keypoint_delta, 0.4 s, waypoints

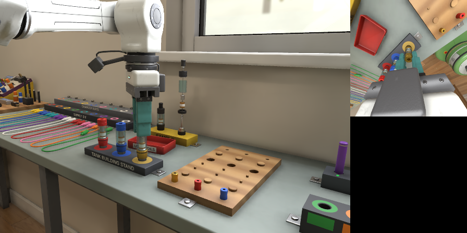R -67 156 557, 0 100 0, 34 0 -94, 21. Base. Camera 246, 0 23 97, 100 -2 0

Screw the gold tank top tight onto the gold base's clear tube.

R500499500531501487470501513 B500500500
